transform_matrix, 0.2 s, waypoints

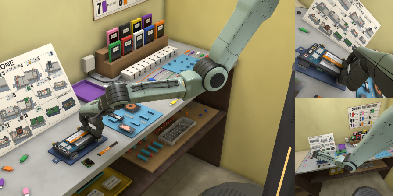R 519 447 34, 8 -6 -100, 98 -17 9, 0, tips 23 45 128, 25 67 131, 8 54 76, -13 51 67. Camera -282 1248 874, 48 -70 -52, -82 -57 1
matrix: 0.177 0.981 0.082 0.519 0.983 -0.173 -0.057 0.447 -0.041 0.091 -0.995 0.034; gripper: 0.000; thumb: 0.023 0.045 0.128; index: 0.025 0.067 0.131; middle: 0.008 0.054 0.076; ring: -0.013 0.051 0.067

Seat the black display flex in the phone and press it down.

matrix: 0.177 0.981 0.080 0.519 0.983 -0.172 -0.069 0.447 -0.054 0.091 -0.994 0.033; thumb: 0.023 0.049 0.126; index: 0.026 0.063 0.129; middle: 0.008 0.053 0.076; ring: -0.013 0.051 0.068
